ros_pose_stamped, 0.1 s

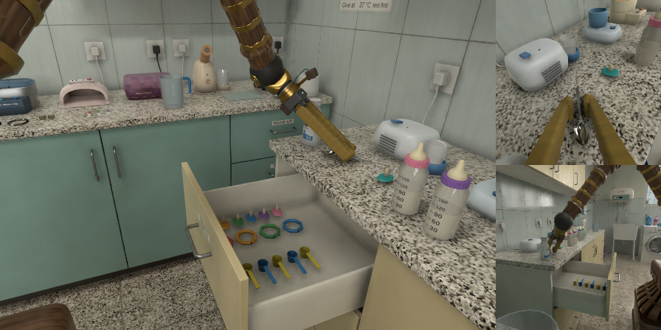R 911 340 282, 56 -52 -64, -68 -73 0, 21. Camera 339 -324 647, 34 83 -45, 93 -38 1
pose: {position: {x: 0.9112, y: 0.3398, z: 0.2825}, orientation: {x: 0.844, y: -0.331, z: 0.393, w: 0.154}}
gripper: {position: 0.0206}

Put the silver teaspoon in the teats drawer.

pose: {position: {x: 0.9116, y: 0.3390, z: 0.2821}, orientation: {x: 0.844, y: -0.331, z: 0.392, w: 0.155}}
gripper: {position: 0.0000}
